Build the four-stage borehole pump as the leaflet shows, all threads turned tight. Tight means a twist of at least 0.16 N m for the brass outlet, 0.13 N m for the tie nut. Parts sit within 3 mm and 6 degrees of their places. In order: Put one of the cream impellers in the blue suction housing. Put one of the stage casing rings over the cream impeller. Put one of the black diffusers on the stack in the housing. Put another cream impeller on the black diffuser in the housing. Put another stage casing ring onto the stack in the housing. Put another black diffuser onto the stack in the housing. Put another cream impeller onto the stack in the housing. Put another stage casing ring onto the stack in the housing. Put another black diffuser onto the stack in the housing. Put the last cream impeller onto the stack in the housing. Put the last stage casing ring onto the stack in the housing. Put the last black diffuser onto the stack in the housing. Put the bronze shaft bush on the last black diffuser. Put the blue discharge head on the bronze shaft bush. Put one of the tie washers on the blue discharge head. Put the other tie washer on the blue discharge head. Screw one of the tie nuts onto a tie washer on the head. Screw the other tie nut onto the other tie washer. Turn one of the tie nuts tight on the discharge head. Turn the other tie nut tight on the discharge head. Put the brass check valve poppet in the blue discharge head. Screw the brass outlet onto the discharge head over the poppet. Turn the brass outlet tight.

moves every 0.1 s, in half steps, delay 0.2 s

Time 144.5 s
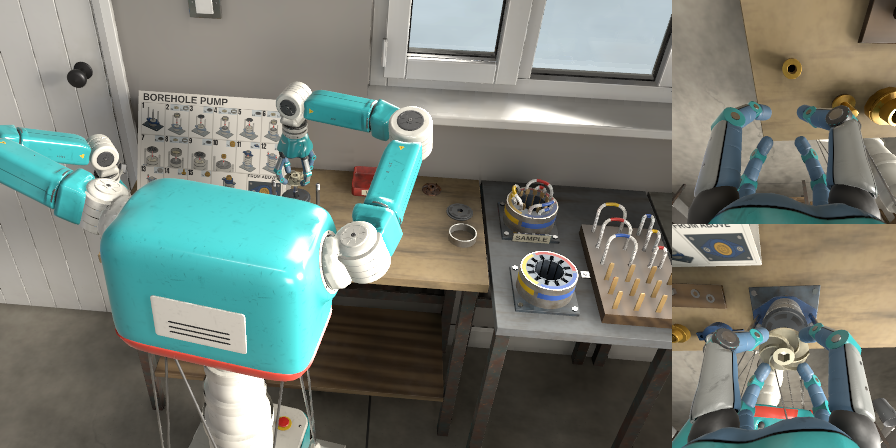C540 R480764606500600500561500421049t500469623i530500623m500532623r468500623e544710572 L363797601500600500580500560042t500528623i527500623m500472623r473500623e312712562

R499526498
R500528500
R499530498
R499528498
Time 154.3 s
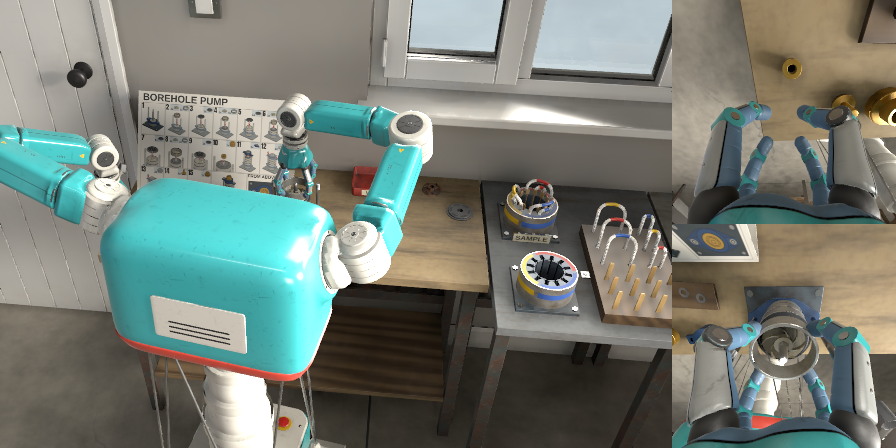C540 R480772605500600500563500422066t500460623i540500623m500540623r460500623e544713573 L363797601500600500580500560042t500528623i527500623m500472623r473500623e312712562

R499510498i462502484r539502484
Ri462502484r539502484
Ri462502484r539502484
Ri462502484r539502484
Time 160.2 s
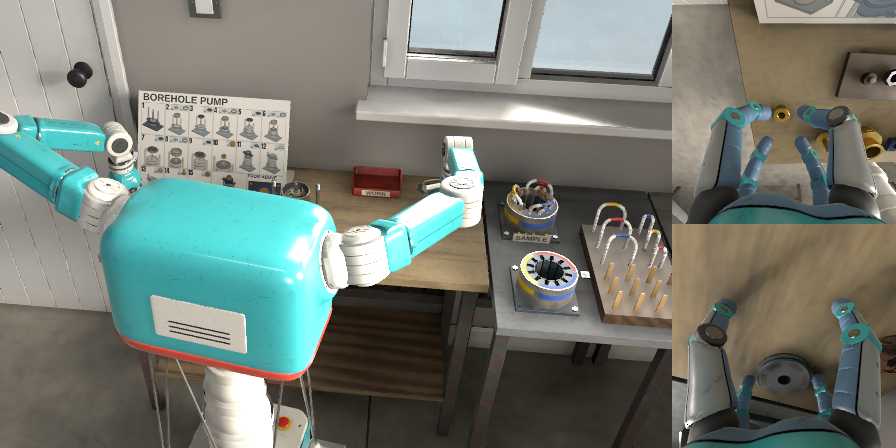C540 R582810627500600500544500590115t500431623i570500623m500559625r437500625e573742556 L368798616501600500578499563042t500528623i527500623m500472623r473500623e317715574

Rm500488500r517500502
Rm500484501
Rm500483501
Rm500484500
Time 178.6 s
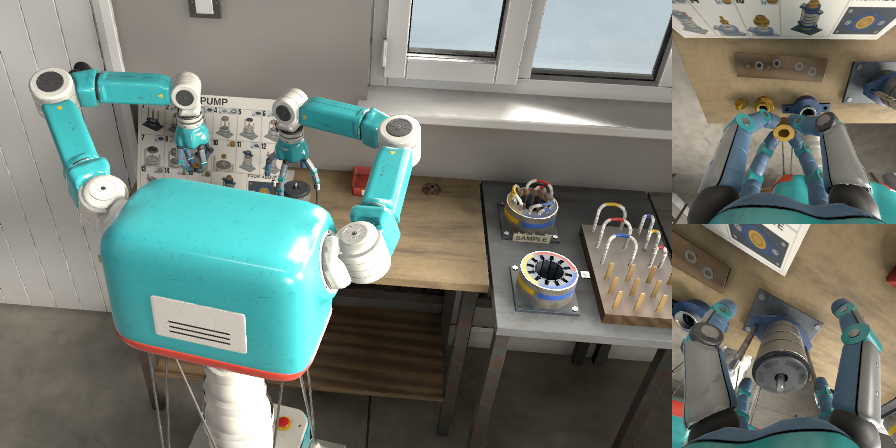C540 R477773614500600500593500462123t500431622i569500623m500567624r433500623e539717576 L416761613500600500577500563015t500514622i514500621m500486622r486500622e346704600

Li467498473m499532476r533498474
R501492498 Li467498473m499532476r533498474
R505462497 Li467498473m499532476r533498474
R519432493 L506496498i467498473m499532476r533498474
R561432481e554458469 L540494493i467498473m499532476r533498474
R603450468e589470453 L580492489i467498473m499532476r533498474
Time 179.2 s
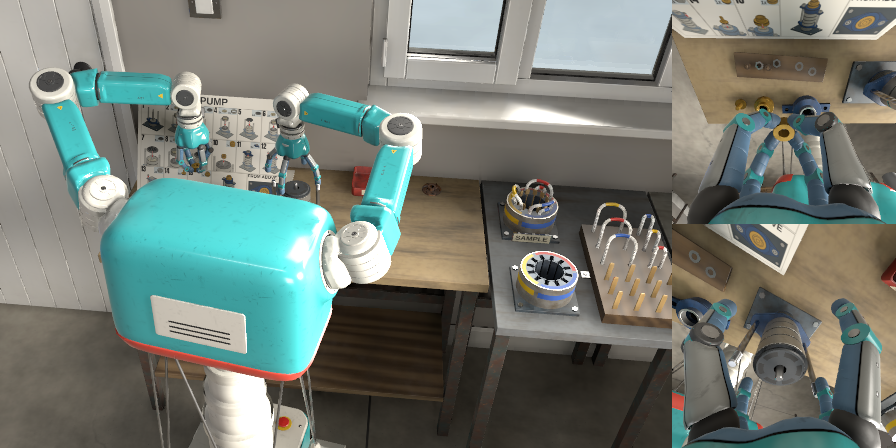C540 R478768614500600500593500463123t500431622i569500623m500568623r433500623e539716576 L416761613500600500577500563015t500514622i514500621m500486622r486500622e346704600

R627464464 L614488484i467498473m499532476r533498474
R628474461 L628488482i467498473m498532476r533498474
R626478462500500500500 L632490483i467498473m498532476r533498474
R626480462 L636492482i467498473m498532476r533498474e631492510
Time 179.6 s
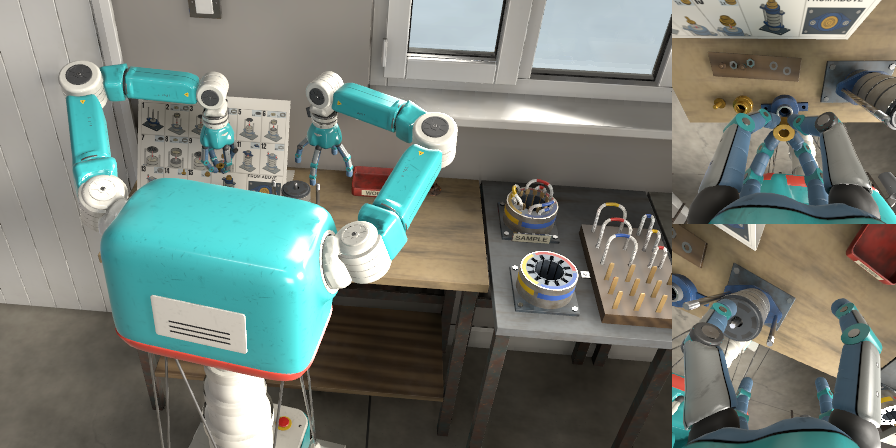C540 R501758608500600500593500462123t500431622i569500623m500568623r433500623e556709566 L435760611500600500577501563015t500514622i514500621m500486622r486500622e360703606

R628484461 L636494482i467498473m498532476r533498474
R626486462 L630498482501502498500i467498473m498532476r533498474
R626488462 L607506484i467498473m498532476r533498474
R623492465e547498413 L580510489i467498473m498532476r533498474
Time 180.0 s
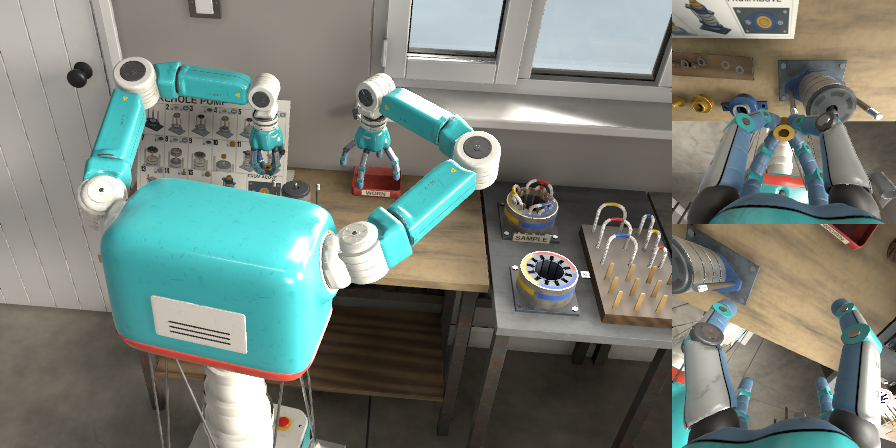C540 R526754601500600500593501462123t500431622i569500623m500568623r433500623e576710549 L462759608499600499577501563015t500514622i514500621m500486622r486500622e390702609

R602500471 L542508493i467498473m498532476r533498474
R575506478 Li467498473m498532476r533498474
R538506488 Li467498473m498532476r533498474
R511500495 Li467498473m498532476r533498474
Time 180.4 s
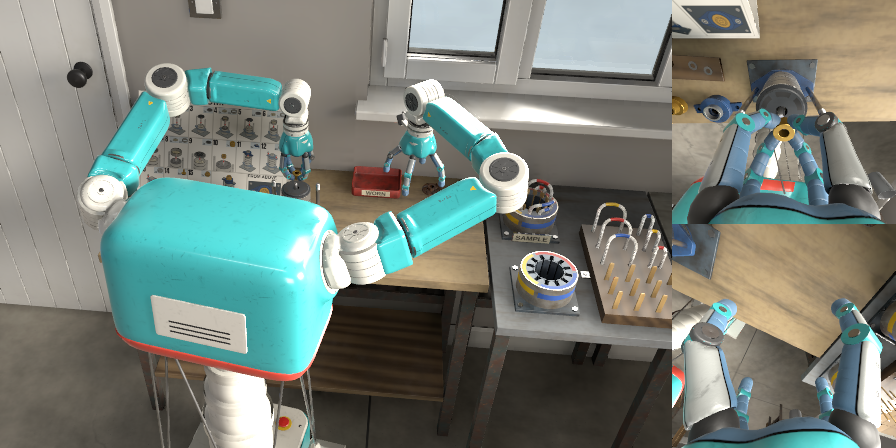C540 R554754593499600500593501462123t500431622i569500623m500568623r433500623e587710531 L480761606500600500578500563015t500514622i514500621m500486622r486500622e408704606

Li467498473m498532476r533498474
Li467498473m498532476r533498474
R498496499502500499500 Li467498473m498532476r533498474
Li467498473m498532476r533498474
Li467498473m498532476r533498474
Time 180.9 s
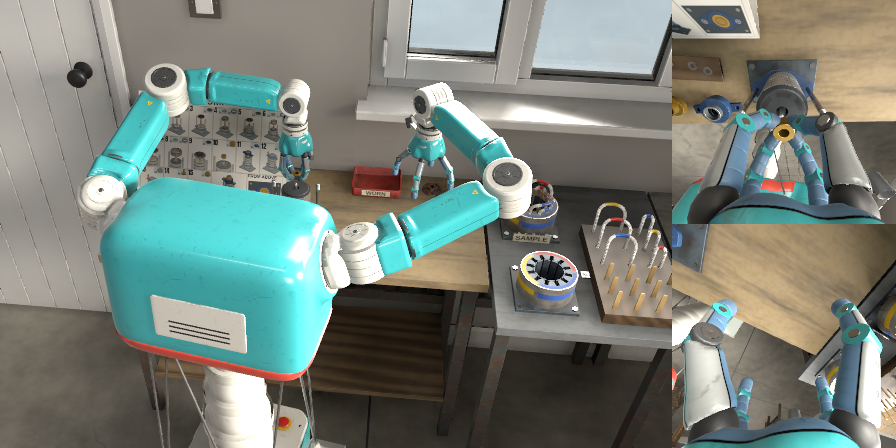C540 R557755592500600500593500462123t500431622i569500623m500568623r433500623e588711527 L480761606501600500578500563015t500514622i514500621m500486622r486500622e407704606

Li467498473m498532476r533498474
Li467498474m498532476r533498474
L498506499i467498474m498532476r533498474
L496516499i467498474m498532476r533498474
L496516499i467498473m498532476r533498474
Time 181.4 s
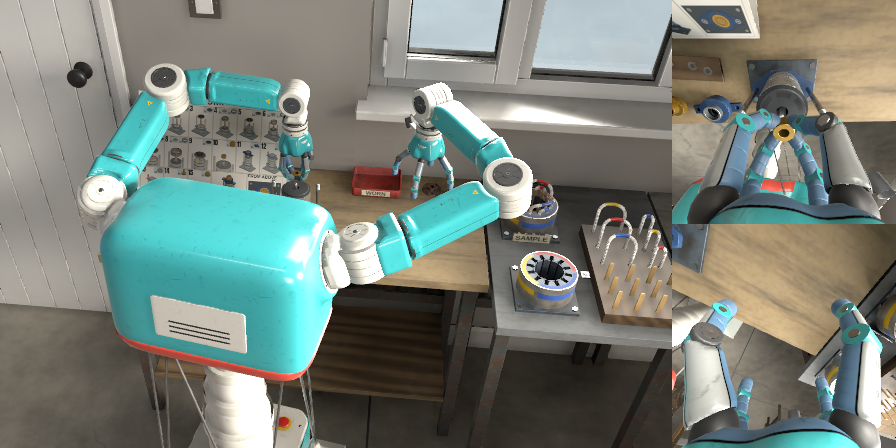C540 R557755592500600500593500462123t500431622i569500623m500568623r433500623e588711527 L480761606501600500578500563015t500514622i514500621m500486622r486500622e407704607

L498510499i467498473m498532476r533498473
L499510498i467498474m498532476r533498474
L499512498i467498474m498532476r533498474
L499514498i467498474m498532476r533498474
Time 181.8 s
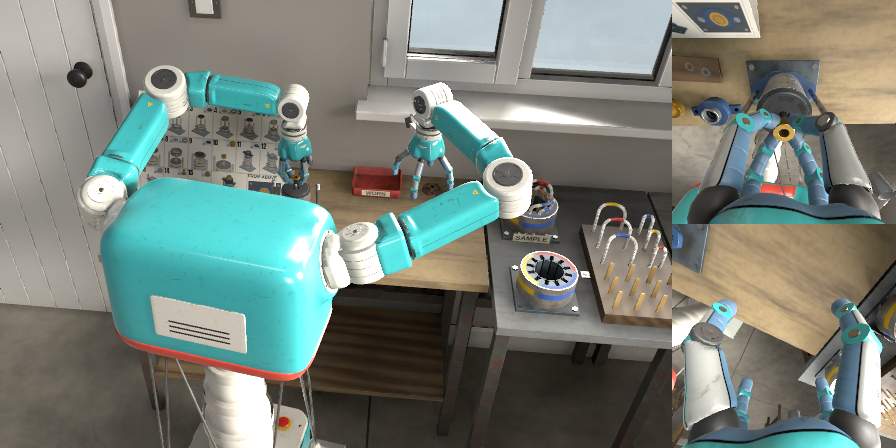C540 R557755592500600500593500462123t500431622i569500623m500568623r433500623e588711527 L479764606501600500578500563015t500514622i514500621m500486622r486500622e407706607

L498514499i467498473m498532476r533498473
L500510500i467498473m498532476r533498473
L500504500i467498473m498532476r533498473
Li467498474m498532476r533498474
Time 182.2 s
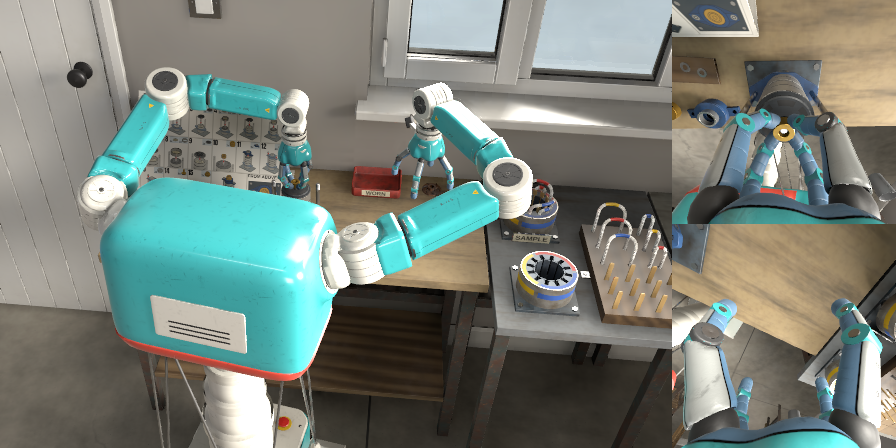C540 R557755592500600500593500462123t500431622i569500623m500568623r433500623e588711527 L479768606501600500578500563015t500514622i514500621m500486622r486500622e407708608

Li467498474m498532476r533498474
L500498500i467498474m498532476r533498474
Li467498474m498532476r534498473
Li467498474m498532476r534498473
Li467498474m498532476r534498473
Li467498474m498533476r534498473
Li467498474m498533476r534498473
Lt500482489i473498482m498526483r527498481
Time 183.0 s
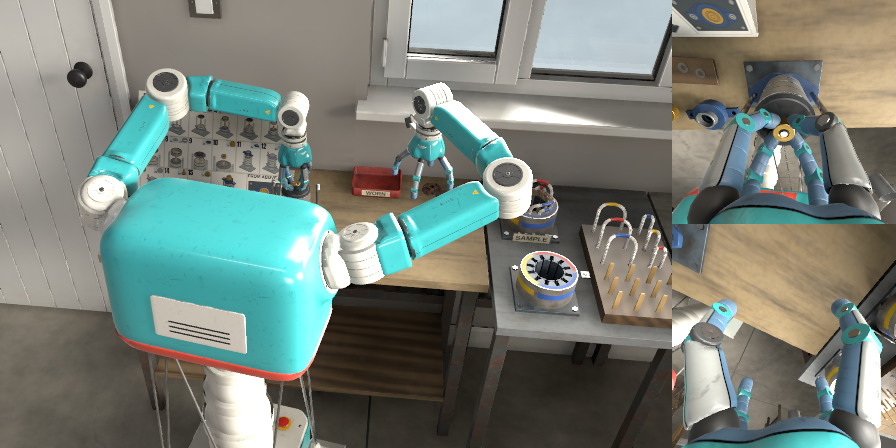C540 R557755592500600500593500462123t500431622i569500623m500568623r433500623e588711527 L479769606501600500578500563015t500514621i514500621m500486622r486500622e407708608

L500498500500498500500t500493497i490499495m499510495r510499495
Lt500501500i501500500m500499500r499500500
L500496500t500502500i502500500m500498500r498500500
L498490499t500503500i503500500m500497500r498500500
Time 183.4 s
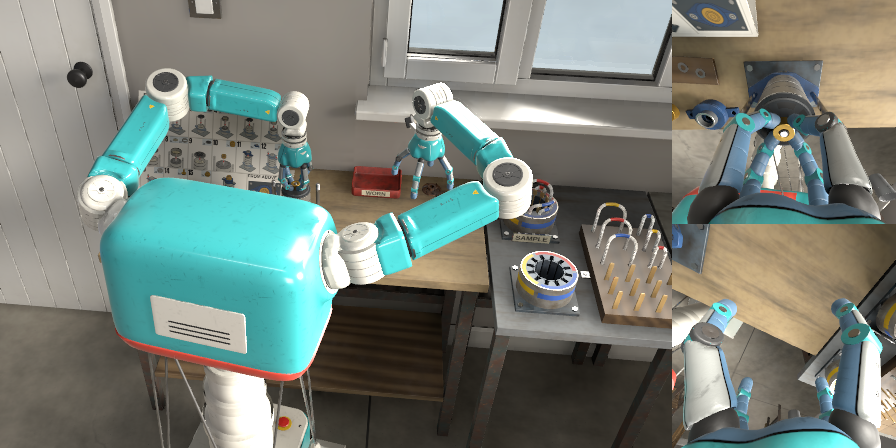C540 R557755592500600500593500462123t500431622i569500623m500568623r433500623e588711527 L479769606501600500578500563015t500515622i515500622m500486622r486500622e407708608

L493458498t500504500i503500500m500497500r497500500
L480430493t500513501i513500501m500486500r486500500
L437442482t500521501i521500501m500479500r477500500
L393474471501498502500t500526500i527500501m500473500r472500500
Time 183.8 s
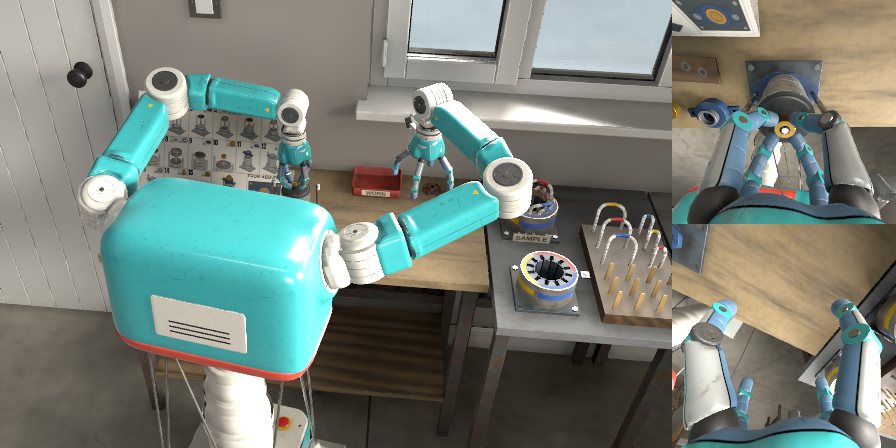C540 R557755592500600500593500462123t500431622i569500623m500568623r433500623e588711527 L479767606500600500577500563021t500518622i517500622m500483623r483500623e406706608

L373512468501496502500t500526500i528500500m500472500r472500500
L377542467i520500500m500480500r481500500
L388568468498496501500e400518504
L397586472e414530502
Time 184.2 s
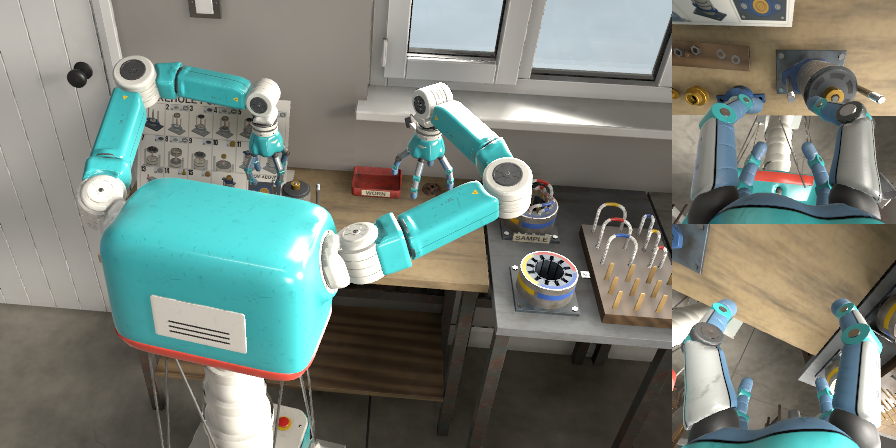C540 R557755592500600500593500462123t500431622i569500623m500568623r433500623e588711527 L459760601500600501576499565075t500545623i543500623m500457623r456500623e387701609

L415600477501498502500
L435610482
L460602488
L480580493
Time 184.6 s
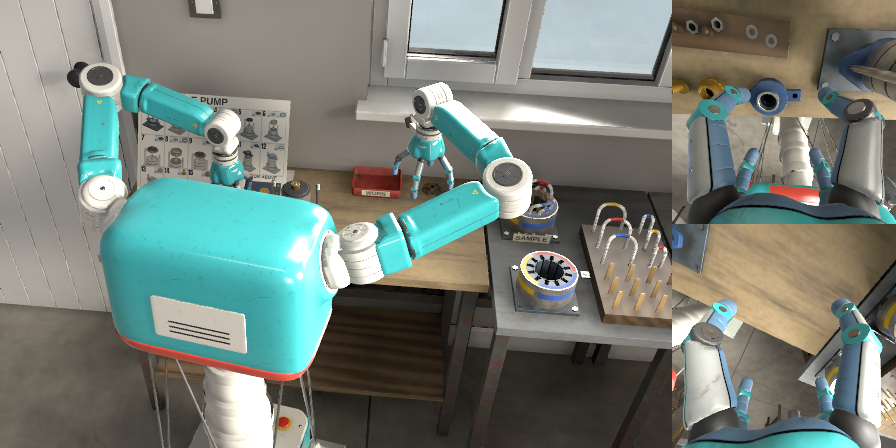C540 R557754592500600500593500462123t500431622i569500623m500568623r433500623e588711527 L437778595500600501575500566095t500554623i554500623m500446623r446500623e368708610

L493544496
hold
L501498498500498500500
hold
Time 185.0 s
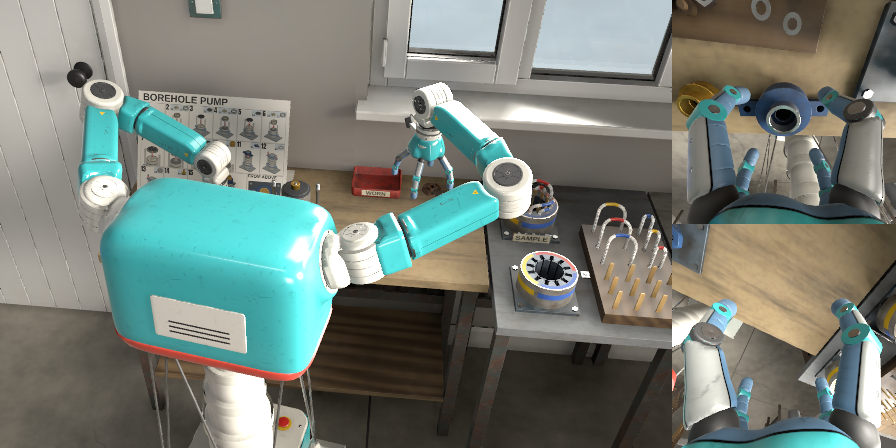C540 R557755592500600500593500462123t500431622i569500623m500568623r433500623e588711527 L431796593500600500575500566095t500554623i554500623m500446623r446500623e366718612

L500496500
hold
hold
hold
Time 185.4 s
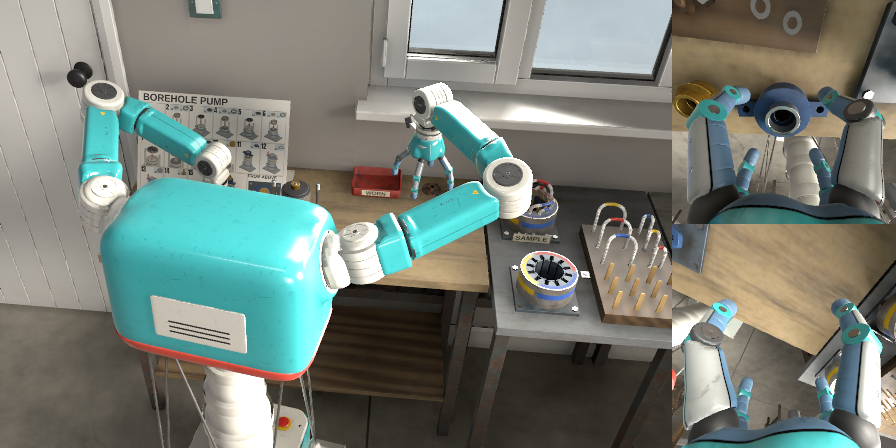C540 R557755592500600500593500462123t500431622i569500623m500568623r433500623e588711527 L431796593500600500574500567095t500554623i554500623m500446623r446500623e366719612

hold
L497526497
L496554493499502498500
L496554493
L499538496e507524504
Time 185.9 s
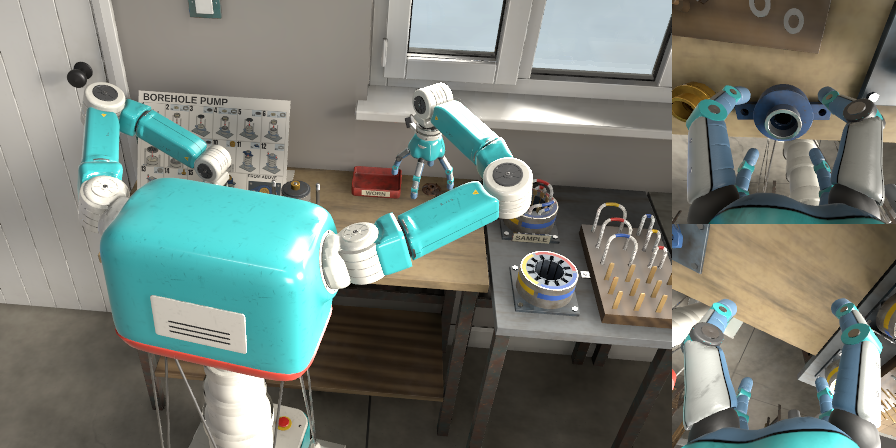C540 R557755592500600500593500462123t500431622i569500623m500568623r433500623e588711527 L431800593500600500574500567095t500554623i554500623m500446623r446500623e366720612

L499520498e507508502
hold
hold
hold
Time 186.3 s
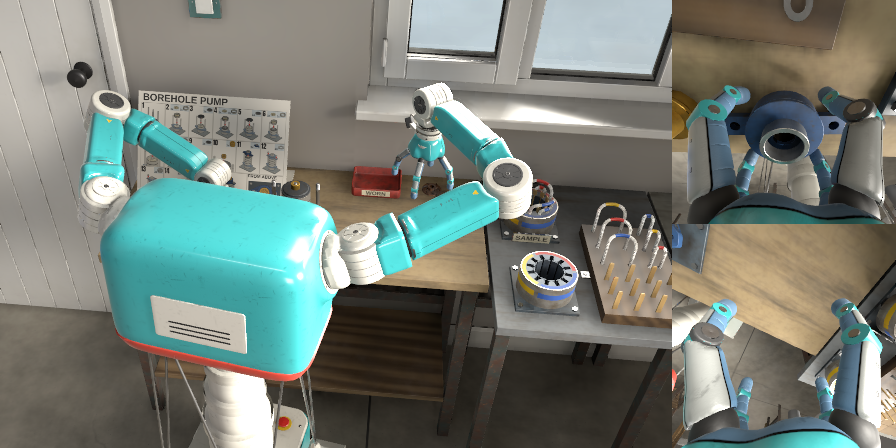C540 R557755592500600500593500462123t500431622i569500623m500568623r433500623e588711527 L430808592500600500575500566095t500554623i554500623m500446623r446500623e367726613

Lt500489500i492500500m500509500r508500500
Lt500485500i488500500m500512500r512500500
Li488500500m500512500r512500500
Lt500494500i488500500m500512500r512500500
Lt500505500i497500500m500504500r503500500
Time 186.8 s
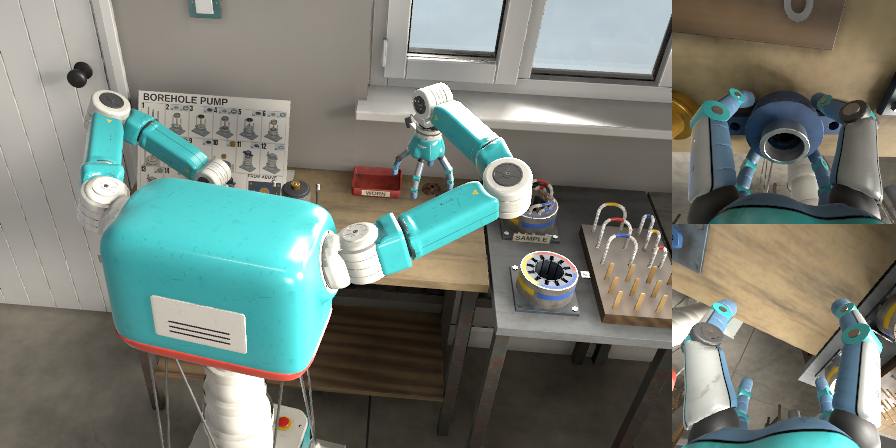C540 R557755592500600500593500462123t500431622i569500623m500568623r433500623e588711527 L430808592500600500575500566081t500546623i549500623m500452623r451500623e367726613

Lt500493499i482500497m500520497r518500497
Lt500480495i467500489m500534489r533500489
Lt500474493i459500484m500541484r541500484
L500478500t500476493
L500444500
L506410500
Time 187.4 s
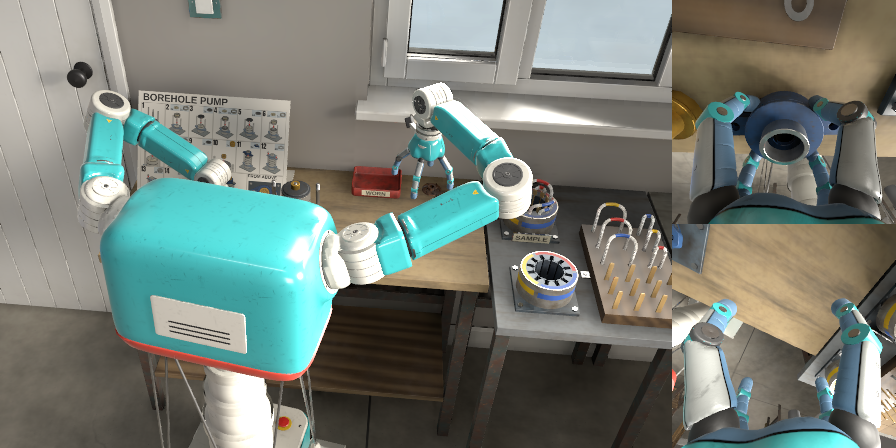C540 R557755592500600500593500462123t500431622i569500623m500568623r433500623e588711527 L430808592500600500575500566071t500542623i542500623m500458623r458500623e367726613

L513382503
L526374505
L539378508e521430484
L557388512500502500500e540438487
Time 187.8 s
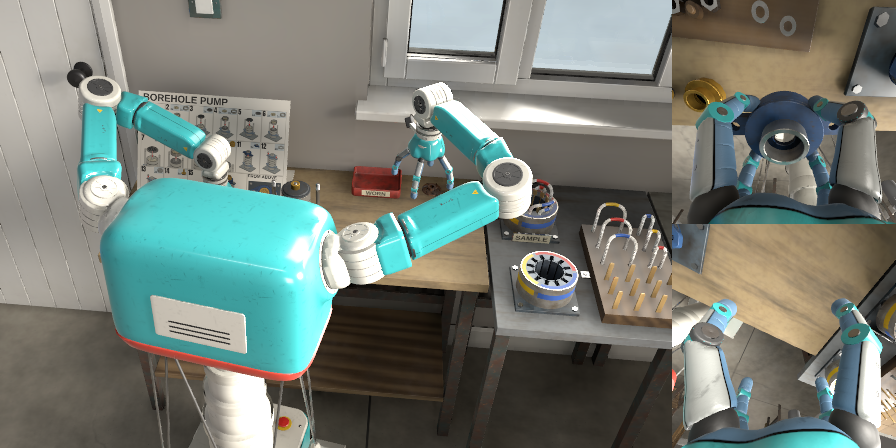C540 R557755592500600500593500462123t500431622i569500623m500568623r433500623e588711527 L432787593501600500575499566071t500542623i542500623m500458623r458500623e365715611

L573400518
L589416522500502500500
L602434524500502500500
L611456526500504500500
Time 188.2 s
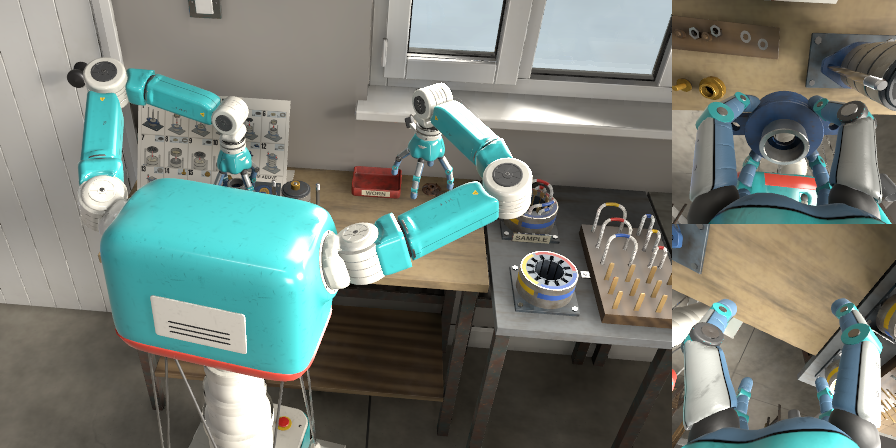C540 R557755592500600500593500462123t500431622i569500623m500568623r433500623e588711527 L446765597500600500576500565071t500542623i542500623m500458623r458500623e373702609

L615476527
L602494524502502499500
L578510520
L547512512
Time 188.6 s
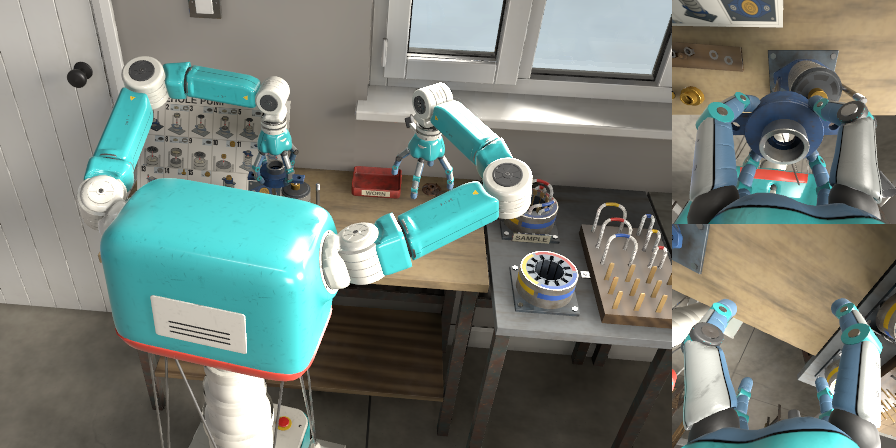C540 R557755592500600500593500462123t500431622i569500623m500568623r433500623e588711527 L470758603500600499577501564071t500542623i542500623m500458623r458500623e396701608

L518504506501500498500
hold
hold
hold
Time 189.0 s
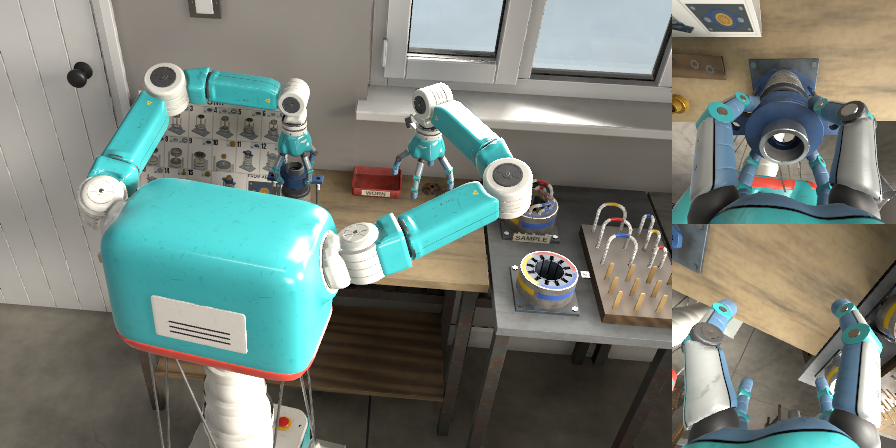C540 R557755592500600500593500462123t500431622i569500623m500568623r433500623e588711527 L479760605500600500578500563071t500542623i542500623m500458623r458500623e407704606

hold
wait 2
L499500498
L500506500
L500510500
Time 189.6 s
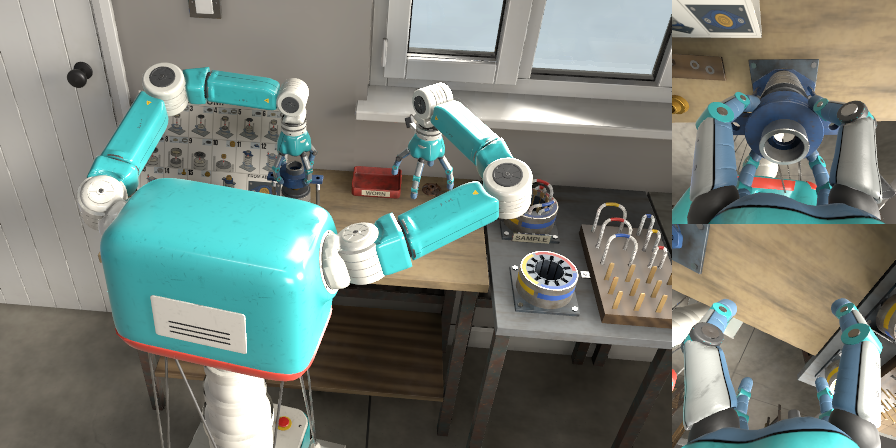C540 R557755592500600500593500462123t500431622i569500623m500568623r433500623e588711527 L479760606500600500578500563071t500542623i542500623m500458623r458500623e407704606

L499512498
L499516496
L499518498
L499516498t500477494i461499485m500540484r540499485
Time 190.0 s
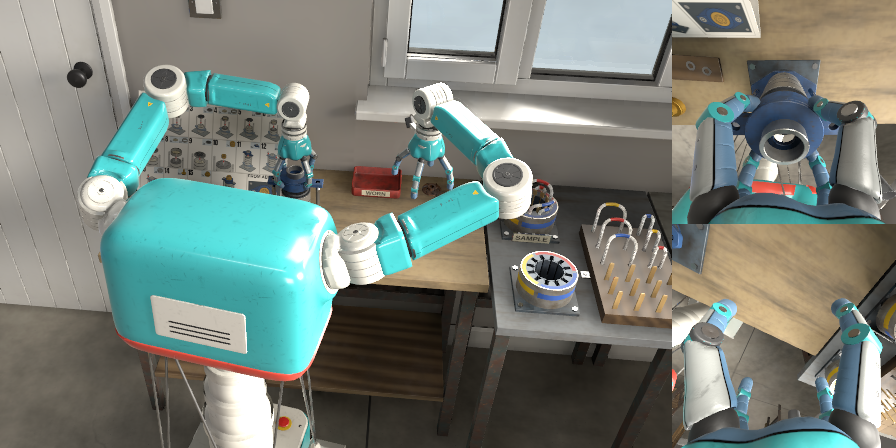C540 R557755592500600500593500462123t500431622i569500623m500568623r433500623e588711527 L479764606500600500578500563071t500542623i542500623m500458623r458500623e407705607

L497512497i461499485r540499485
L497506497i461499484r540499484
L499498498i461499485r540499485
Li461499485r540499485
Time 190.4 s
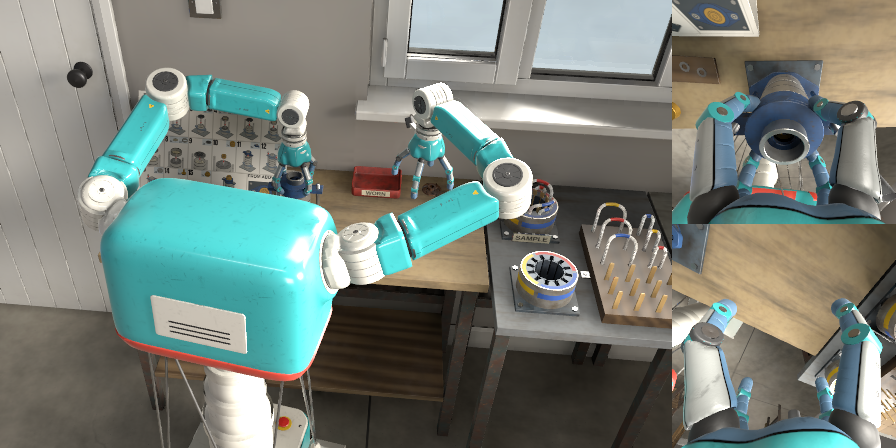C540 R557755592500600500593500462123t500431622i569500623m500568623r433500623e588711527 L479768606500600500578500563071t500542623i542500623m500458623r458500623e407708608

Li461498485r540498485
Li461498485r540498485
Li461498485r540498485
Li461498485r540498485
Li461498485r540498485
Li461498485r540498485
L499500498t500480495i464498487m500536487r536498487
Lt500484497i471498492m500532490r529498492
Lt500496502i496499502m500516500r504499502
Lt500515504i526499502m500494504r474499502
Lt500527501i546500491m500475502r454500491
Li547500485m500470499r453500485
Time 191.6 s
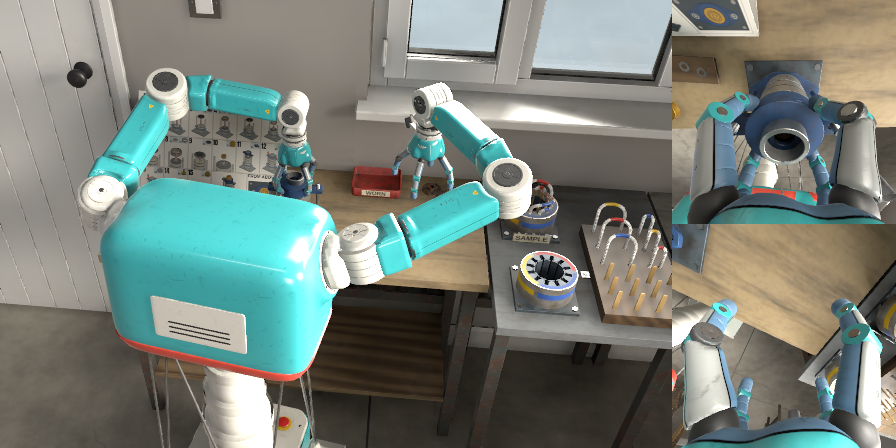C540 R557755592500600500593500462123t500431622i569500623m500568623r433500623e588711527 L479768606500600500578500563073t500544624i543500624m500458624r457500624e407708608

Lt500515497i532500484r468500484
Lt500507498i514500491m500488497r486500491
Lt500505498i508500494r492500494
L500494500t500500499m500500499
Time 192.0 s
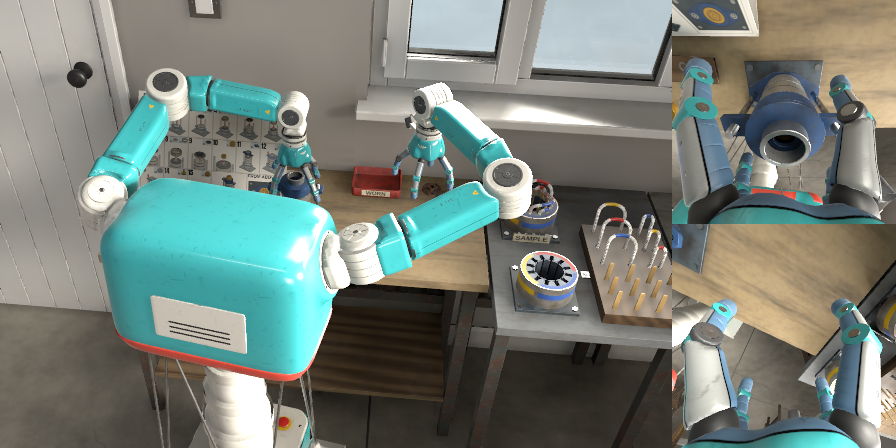C540 R557755592500600500593500462123t500431622i569500623m500568623r433500623e588711527 L479769606500600500578500563124t500569625i588500614m500432625r411500614e407708608

L496472501t500488499m500510499
L490442501500498500500t500487500m500511499
L455444510500494500500t500489500m500510499
L414464525500490500500t500493500m500510500e416472510
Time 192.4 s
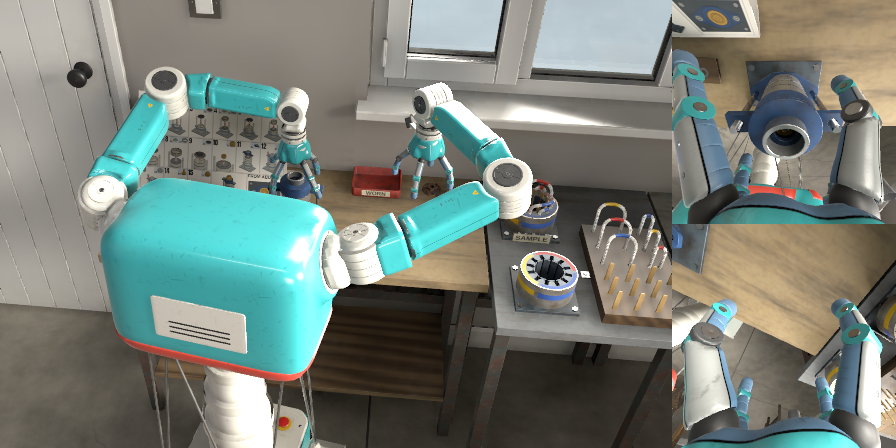C540 R557755592500600500593500462123t500431622i569500623m500568623r433500623e588711527 L478765606500600500577500563118t500565623i596500609m500434624r403500608e407707608

L391494533500488500500t500494500m500512500
L390518532500488500500t500495500m500512500
L398546528501490502500t500495500m500511500
L407564525501490502500t500494500m500512497
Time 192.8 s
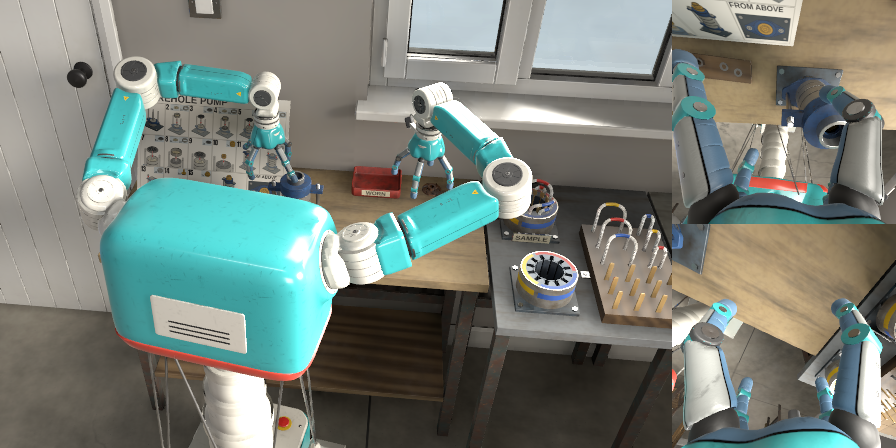C540 R557754592500600500593500462123t500431622i569500623m500568623r433500623e588711527 L463759611501600500573499568098t500556623i596500609m500445623r403500608e390702609

L423580521498492501500t500493500m500512493
L438594517498494501500t500492500m500512490
L456604512501494502500t500492498m500512491
L469608508t500492496m500511494
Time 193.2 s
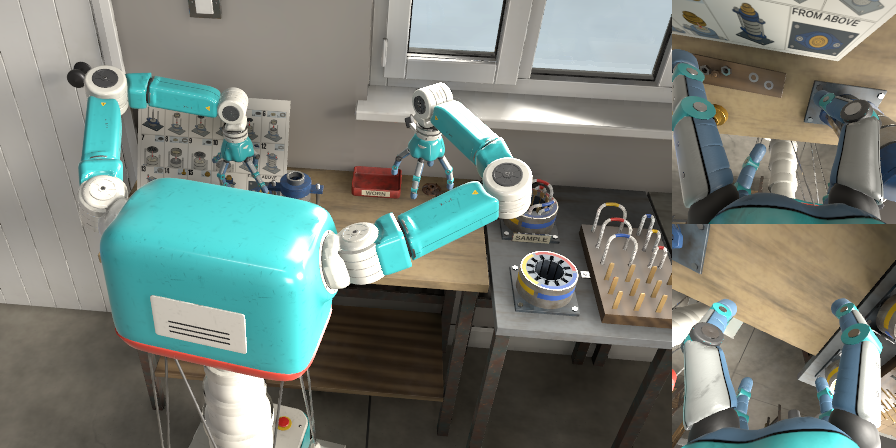C540 R557755592500600500593500462123t500431622i569500623m500568623r433500623e588711527 L441776617500600500568500574073t500548623i596500609m500462619r403500608e371708611

L482594503500496500500t500491493m500511497e498546509
L492572500t500488490m500509499
L498542499t500488491
Lt500491495
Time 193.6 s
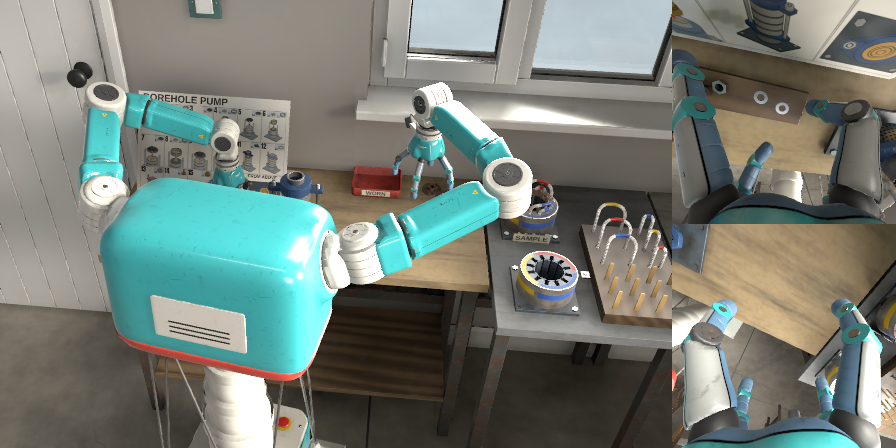C540 R557754592500600500593500462123t500431622i569500623m500568623r433500623e588711527 L435798618500600499565501576049t500537618i596500609m500475612r403500608e367720613

L500498500t500494498
Lt500495500
Lt500495500
hold
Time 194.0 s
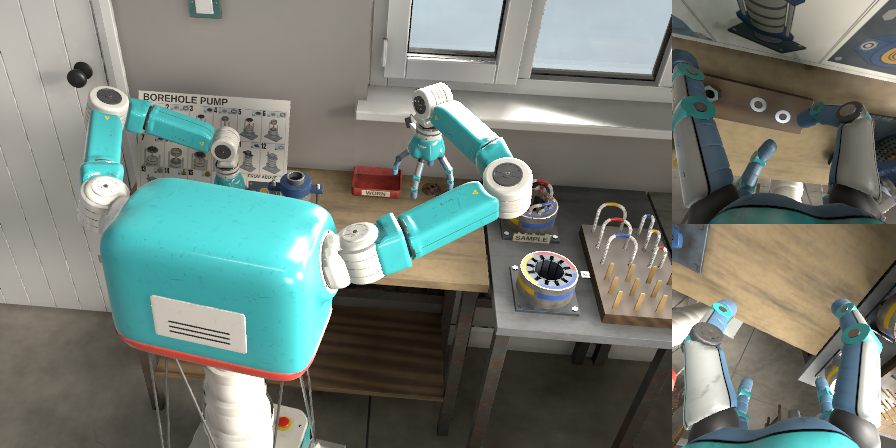C540 R557755592500600500593500462123t500431622i569500623m500568623r433500623e588711527 L435802619500600500565500576033t500526611i596500609m500479611r403500608e368723613

hold
Lt500499500
L499498498
L497516497502500499500
L496538493
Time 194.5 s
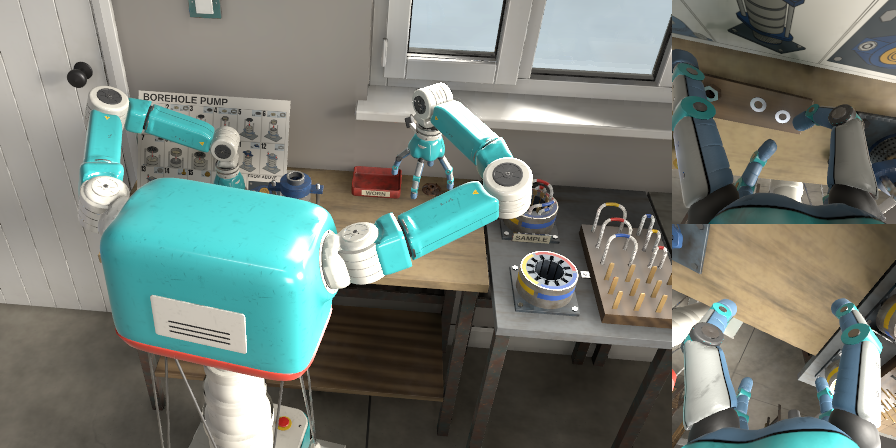C540 R557755592500600500593500462123t500431622i569500623m500568623r433500623e588711527 L435802619500600500565500576028t500521611i596500609m500479611r403500608e368723613

L497542495
L498534499
L499518498
L499504498
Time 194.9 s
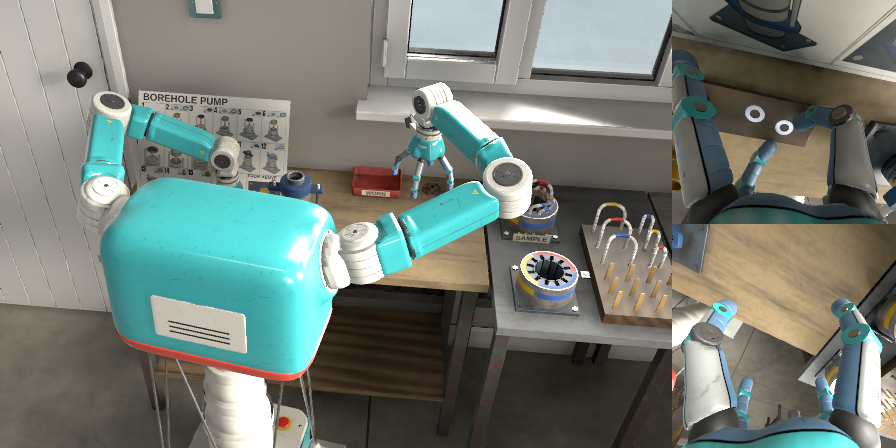C540 R557755592500600500593500462123t500431622i569500623m500568623r433500623e588711527 L434809618500600500565500576028t500521611i596500609m500479611r403500608e368727614

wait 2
Lt500496500m500505500
hold
Lt500496500
Lt500497501m500504501
